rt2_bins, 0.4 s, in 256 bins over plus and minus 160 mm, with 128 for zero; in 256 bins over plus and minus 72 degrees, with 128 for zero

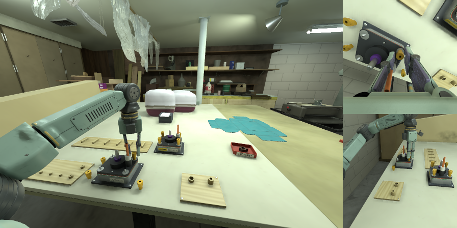R 697 -43 90, 0 0 -100, -6 -100 0, 24. Base. Camera 243 -35 377, 89 -36 -28, -37 -93 0

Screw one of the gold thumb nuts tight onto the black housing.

0 128 128 128 128 128 180 226 128 128 128
